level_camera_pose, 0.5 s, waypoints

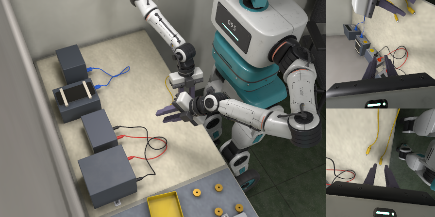R 125 1293 949, 8 97 -25, 95 0 32, 30. L 21 1175 809, -66 71 26, 66 71 -26, 30. Base. Camera 1354, 2 81 58, 100 -2 0
R531823487508597475595500532030 L505794452434571526566571474030 B500500500

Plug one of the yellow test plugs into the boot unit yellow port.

R531835488508597475595500532030
